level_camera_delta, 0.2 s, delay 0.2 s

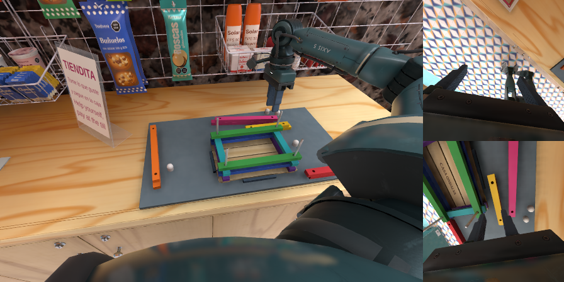R 203 351 511, 2 99 -15, -16 15 98, 34. L -566 139 11, 0 100 0, 83 0 56, 110. Base. Head -34 46. Camera 475, 0 71 70, 100 0 0

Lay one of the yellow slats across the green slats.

R501550501500500500496 L500500500 B500500500
